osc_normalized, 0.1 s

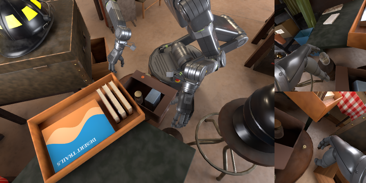R 518 158 521, -6 -1 -100, 88 47 -6, 43, tips 15 18 124, 24 77 125, 6 76 125, -10 40 65, -21 39 59. L 312 562 577, 31 0 -95, -29 -95 -9, 96, tips 15 12 123, 21 -106 124, 4 -106 125, -13 -107 122, -28 -104 102. Camera 495 774 1226, -6 -50 -86, -97 24 -7

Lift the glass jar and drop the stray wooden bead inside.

[0.012, 0.048, -0.069, 0.000, -0.013, 0.093, -0.03, 0.000, 0.000, 0.000, 0.000, 0.000, 0.000, 0.000, 0.000, 0.000, 0.000, 0.000, 0.000, 0.000, 0.000, 0.000, -0.028, 0.063, -0.116, -0.039, -0.183, 0.103, -1.00, 0.000, 0.000, 0.000, 0.000, 0.000, 0.000, 0.000, 0.000, 0.000, 0.000, 0.000, 0.000, 0.000, 0.000, 0.000]
